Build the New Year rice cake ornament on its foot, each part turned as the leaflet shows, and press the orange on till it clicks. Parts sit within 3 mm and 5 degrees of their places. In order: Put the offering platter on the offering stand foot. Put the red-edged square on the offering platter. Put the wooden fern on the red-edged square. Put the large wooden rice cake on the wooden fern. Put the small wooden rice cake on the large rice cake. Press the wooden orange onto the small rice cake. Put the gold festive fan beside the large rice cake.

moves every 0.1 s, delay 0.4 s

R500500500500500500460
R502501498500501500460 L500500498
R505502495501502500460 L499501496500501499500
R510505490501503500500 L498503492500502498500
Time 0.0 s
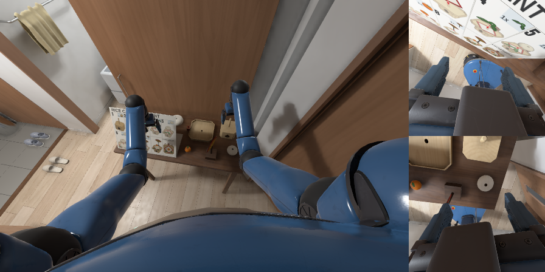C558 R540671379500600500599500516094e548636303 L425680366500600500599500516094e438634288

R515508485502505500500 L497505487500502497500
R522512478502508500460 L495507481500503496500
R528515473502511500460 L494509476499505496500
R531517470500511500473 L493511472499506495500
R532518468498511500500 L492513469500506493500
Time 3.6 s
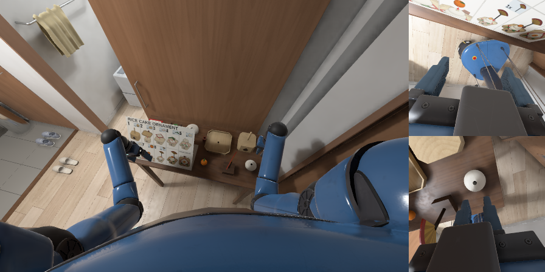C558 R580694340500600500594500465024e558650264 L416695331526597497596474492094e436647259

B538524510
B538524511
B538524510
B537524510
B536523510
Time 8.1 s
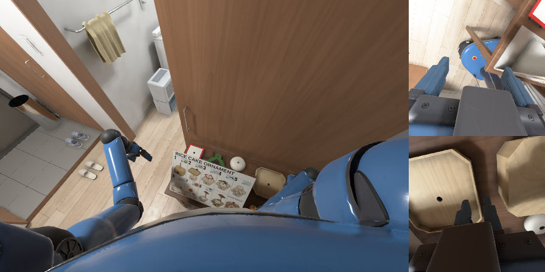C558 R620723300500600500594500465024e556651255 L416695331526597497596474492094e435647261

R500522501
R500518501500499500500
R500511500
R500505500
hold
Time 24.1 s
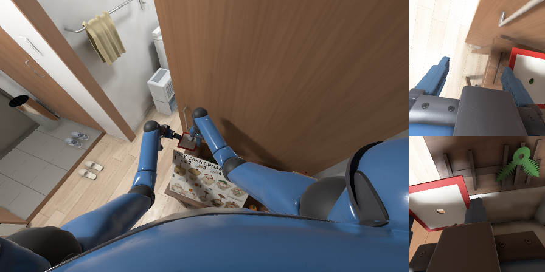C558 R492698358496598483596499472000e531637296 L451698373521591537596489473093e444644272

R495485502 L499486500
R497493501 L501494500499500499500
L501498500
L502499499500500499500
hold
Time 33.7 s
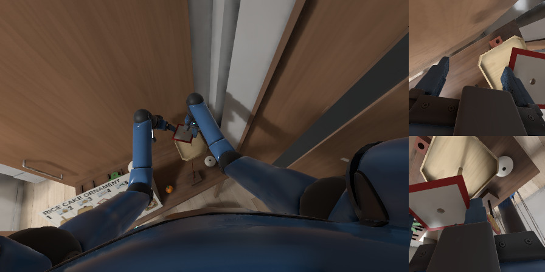C558 R488680361496598481597499476000e527633301 L446681374519591537597489477093e442643274

R511522497500504500500 L514522503500504500500
R510521498501504500500 L513521503500504500500
R507516498500503500500 L510515502500503499500
R504509499500502500500 L506509501500502499500
L502504500500501500500
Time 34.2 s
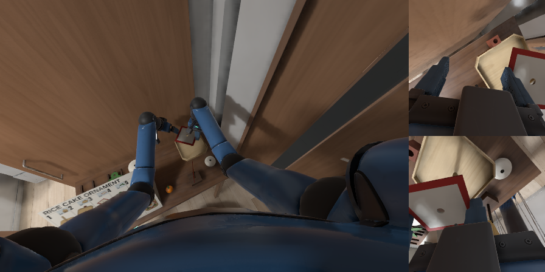C558 R492688360496598481596499472000e530635299 L450688375520591536596490473093e443643274

L501501499
hold
R500500500
hold
R499503500 L500503500
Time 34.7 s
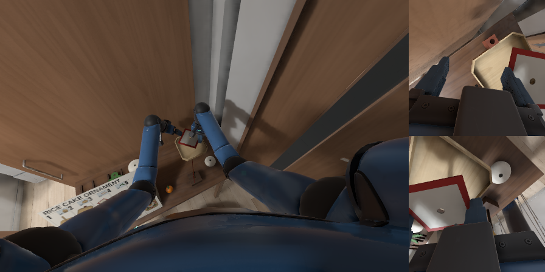C558 R495694359495598482595499468000e532637297 L454694376522591535594489469093e445642275

R499505501 L499506501
R499507501 L500508500
R499509500 L500509500
R500514499 L500514500
R500520500 L500520499
R500527500 L501526499
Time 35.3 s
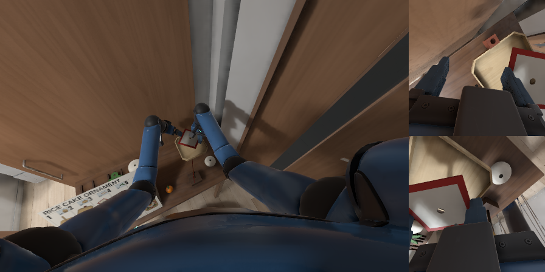C558 R495695359495598482595499468000e532637298 L454696376522591535594489469093e444642275

R500531500 L501530500
R500528500 L500529500
R500523500 L500524499
R500516500 L500516499
R500508500 L500509499
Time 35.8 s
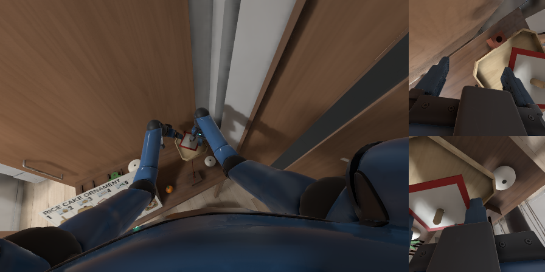C558 R495705359495598482595499468000e531636299 L454706376522591535594489469093e444642276

R501503499 L499503500
R502501499 L498501500
R504500499 L496500501
R504499499 L495500501
hold
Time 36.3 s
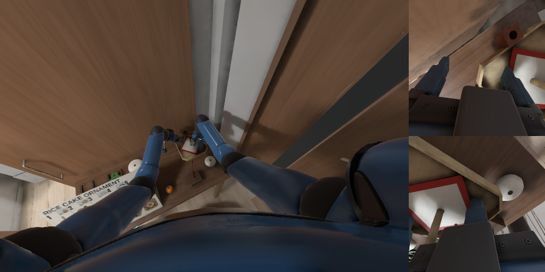C558 R495716359495598482595499468000e530634301 L454717376522591535594489469093e444640279

hold
hold
R501497500 L499494500
R501493500 L500487500
R500489499 L500482500
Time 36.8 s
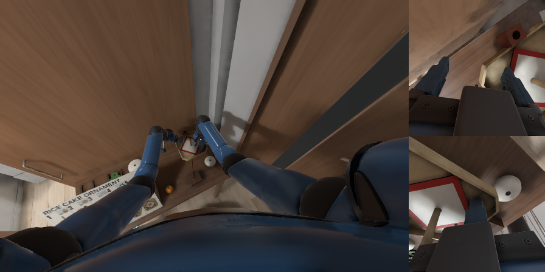C558 R496716359495598482595499468000e531635300 L452717376523591535594489469094e444640279

R500485499 L498480498
R501484499 L489484493498498500500
R502484498 L479491488496496500460
R504484494502500500500 L468498482495493500500
R508484490503499500500 L460502478494491500500
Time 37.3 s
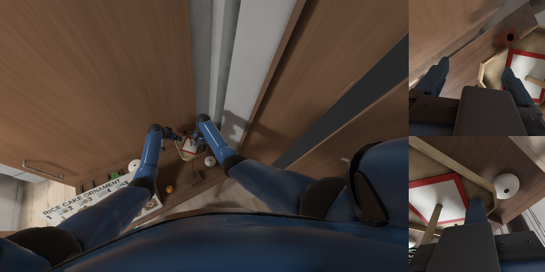C558 R497714359495598482595499468000e532636299 L452712376522591535594489469094e444641278

R512483485504498500500 L457505475493490500500
R515481482505498500500 L456506474493490500500
R518481480505499500500 L456508473493490500500
R518482480505498500500 L456508474493490501500
R518483479505498499500 L456508474493490502500
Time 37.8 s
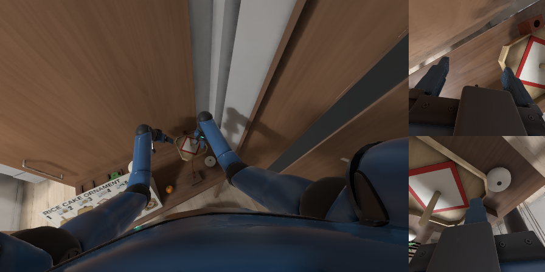C558 R499704356495599485595500469000e535640293 L436709367519594530597487481087e440643272

R518483479505498499500 L456508474493490502500
R518483479506498500500 L455508474493490502500
R518483479506498500500 L456508474494489501500
R517485480505498499500 L456507474494489502500
R515487483504498499500 L455507475494490503500
